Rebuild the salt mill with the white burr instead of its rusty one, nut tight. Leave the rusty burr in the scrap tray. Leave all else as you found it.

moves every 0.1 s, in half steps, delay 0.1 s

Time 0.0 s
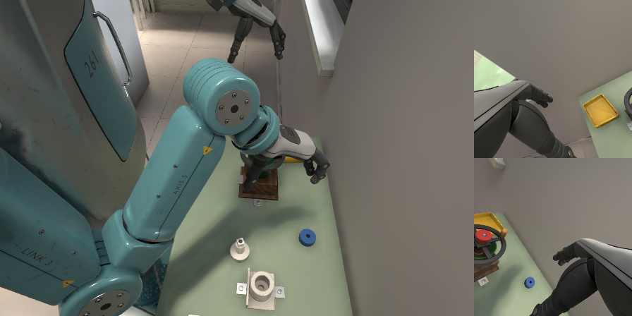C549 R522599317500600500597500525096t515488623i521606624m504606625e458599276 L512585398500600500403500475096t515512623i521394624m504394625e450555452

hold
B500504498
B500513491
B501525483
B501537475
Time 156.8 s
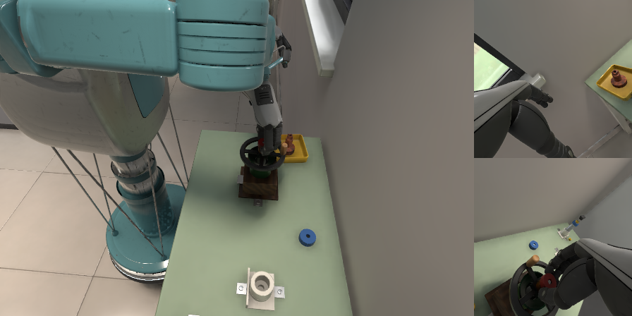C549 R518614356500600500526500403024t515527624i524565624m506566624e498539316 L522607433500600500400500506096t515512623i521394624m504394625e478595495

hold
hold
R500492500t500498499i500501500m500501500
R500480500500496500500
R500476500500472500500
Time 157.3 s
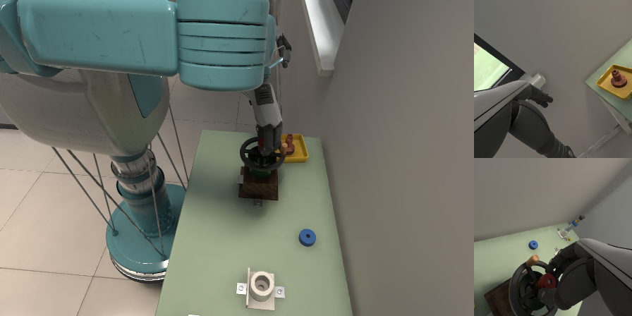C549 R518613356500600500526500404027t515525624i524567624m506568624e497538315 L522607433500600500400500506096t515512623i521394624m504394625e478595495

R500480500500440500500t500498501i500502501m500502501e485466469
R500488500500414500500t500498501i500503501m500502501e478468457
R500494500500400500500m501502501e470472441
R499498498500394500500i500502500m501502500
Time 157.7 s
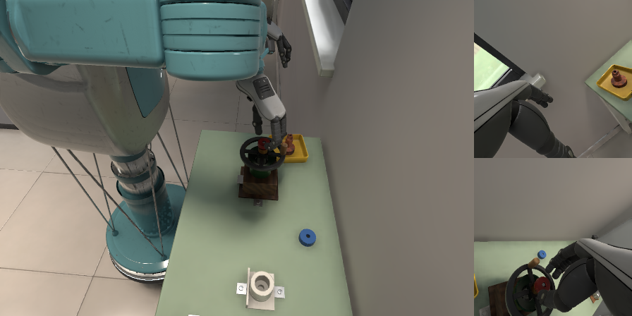C549 R518610356500600500568500427032t515523624i524569625m506570625e493532307 L522607433500600500400500506096t515512623i521394624m504394625e478595495

R499500498502392499500e447482413
R500500500502392499500m500501500
R500500500500392500500
R500500500500392500500e430512420
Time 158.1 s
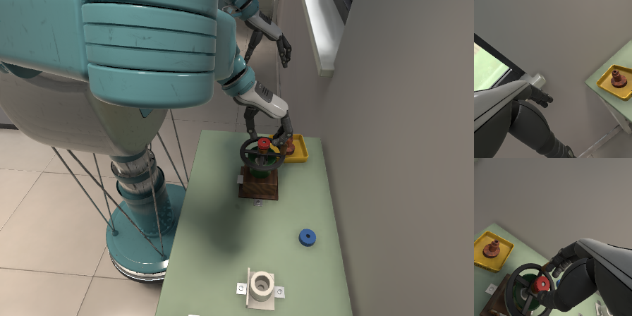C549 R518610356500600500600500497033t515523624i524571625m507571625e481530289 L522607433500600500400500506096t515512623i521394624m504394625e478595495

R499502498501392502500
R501500497503414501500
R504498500502442499500
R504500500502460499500e499468510
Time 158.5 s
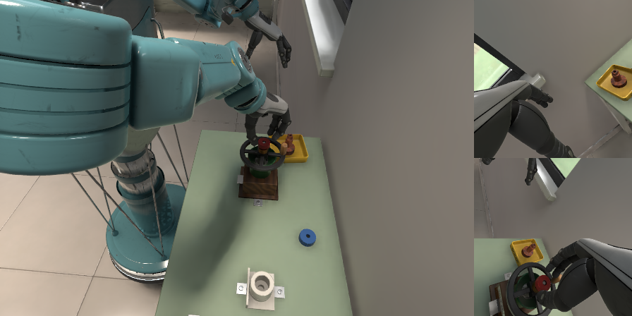C549 R518610355500600500579500561034t515522624i524571625m506571625e472528281 L522607433500600500400500506096t515512623i521394624m504394625e478595495

R502500499500464500500
R500500500500464500500
R500500500500464500500e509458529
R504500500500464500500e506500506
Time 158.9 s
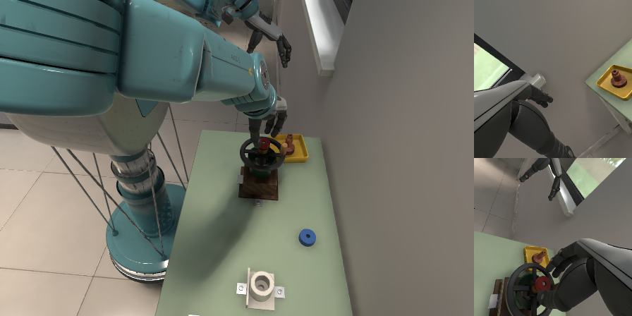C549 R518610356500600500560500580034t515522624i524571625m506571625e474519286 L522607433500600500400500506096t515512623i521394624m504394625e478595495

R504500500500462500500
R500500500500460500500
R497500499500460500500
R498500501500458500500
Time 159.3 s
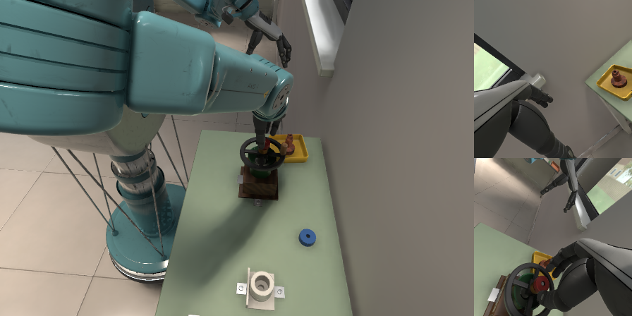C549 R518610355500600500536500593034t515522624i524571625m506571625e474530282 L522607433500600500400500506096t515512623i521394624m504394625e478595495

R500500500500448500500
R499500498500424500500
R500500500500402500500e546542536
R501500502502392499500
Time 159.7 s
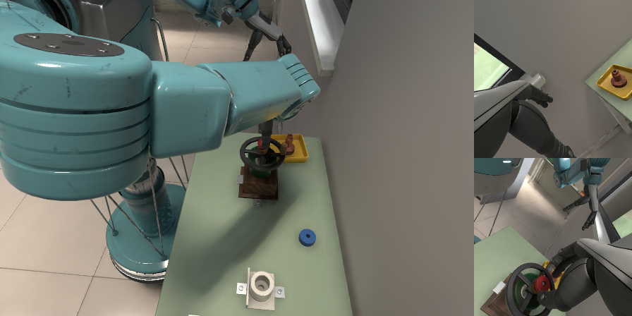C549 R518610355499600500490500600034t515522624i524571625m506571625e479540284 L522607433500600500400500506096t515512623i521394624m504394625e478595495

R501500502502390499500e562518571
R500502500499390498500
R500502500499390498500
R499502498497392499500e546502582
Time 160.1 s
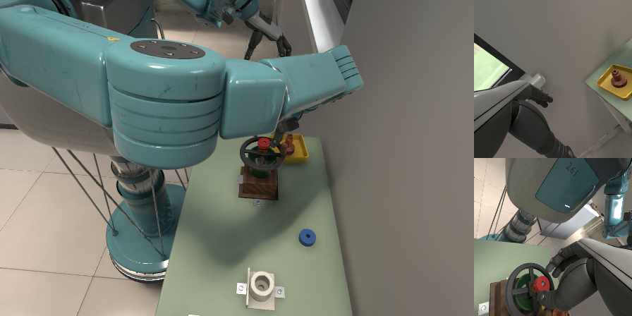C549 R518610356500600501422499562034t515522624i524571625m506571625e491544300 L522607433500600500400500506096t515512623i521394624m504394625e478595495

R499500498497392499500
R499500498498390497500e531492572
R500502500499390498500
R502500499499392498500e515484551
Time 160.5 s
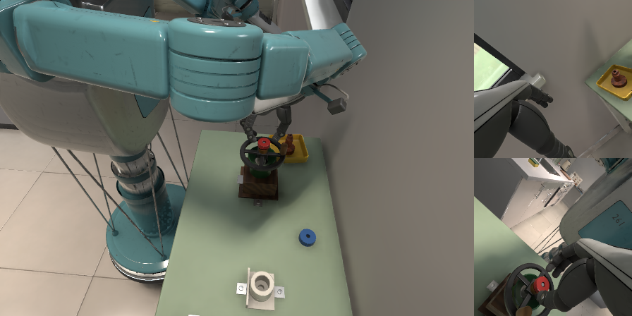C549 R518610356500600501401500487034t515522624i524571625m506571625e498543314 L522607433500600500400500506096t515512623i521394624m504394625e478595495

R502504499499398498500
R499510498499414498500
R500518500499438498500t500504500i500496500m500496500e504496516
R500522500499468498500t500510500i500491500m500490500e503500510
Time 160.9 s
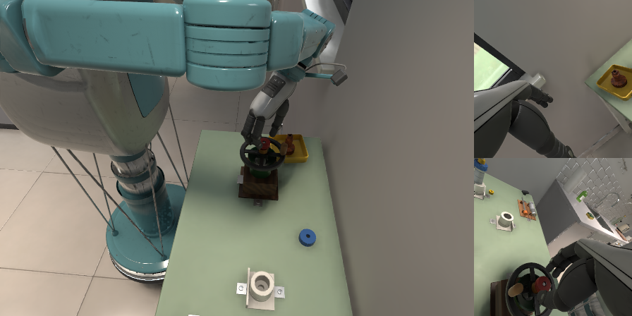C549 R518611356500600501431500427033t515523624i524571625m506571625e499541320 L522607433500600500400500506096t515512623i521394624m504394625e478595495

R500520500t501502500i500499500m500499500e502504508
Rt501508498i499497499m500497499e501506502
Rt502514496i499495498m500496498
Rt502519494i499492498m499492497
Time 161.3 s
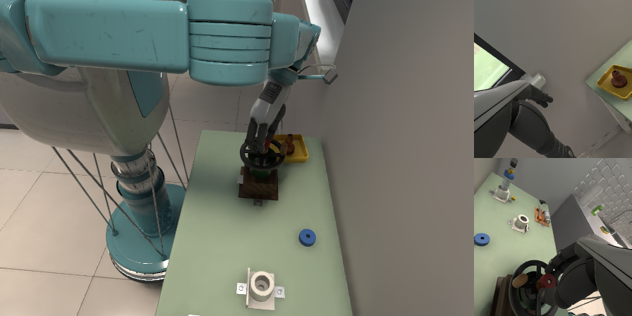C549 R518615356500600500438500422022t515529624i523565625m506565624e499542321 L522607433500600500400500506096t515512623i521394624m504394625e478595495

hold
R499500498500500500500i499492498m500493498
Rm500494498
R501500497500506500500
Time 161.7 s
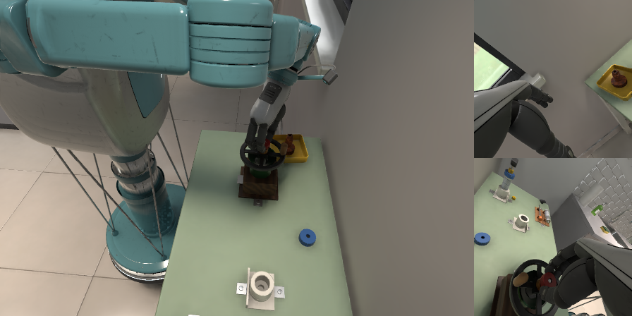C549 R518615356500600500438500422019t515530623i524565625m506564624e499542321 L522607433500600500400500506096t515512623i521394624m504394625e478595495

R501500497500520500500
R499500498500542500500t502517495
R499500498500568500500e497510486
R499500498500590500500
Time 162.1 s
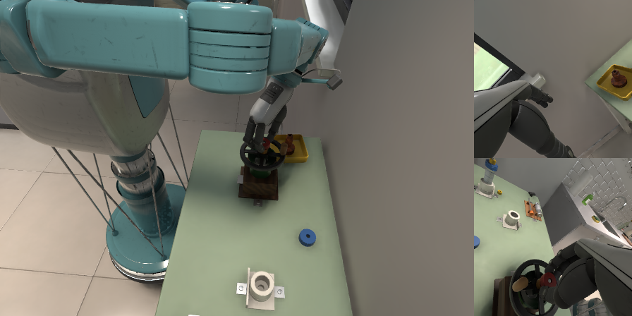C549 R518615356500600500418501442019t515530623i524565625m506564624e499544319 L522607433500600500400500506096t515512623i521394624m504394625e478595495

R499500498501604502500
R499500498501610502500e484512447
R499500498501610502500
R499500498500610500500e471502427
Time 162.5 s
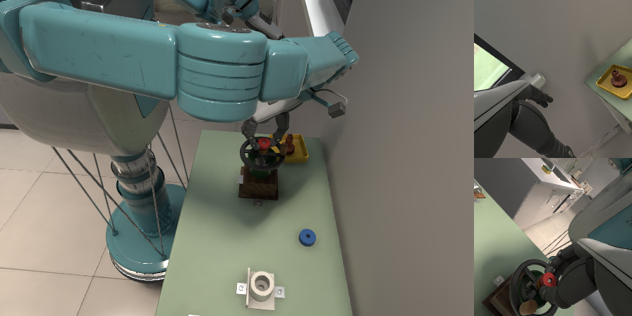C549 R518615356500600500401500515019t515530623i524565625m506564624e496546309 L522607433500600500400500506096t515512623i521394624m504394625e478595495

R499500498500610500500
R499500498501610502500e450494415
R499500498501610502500
R499500498501610502500e442484425
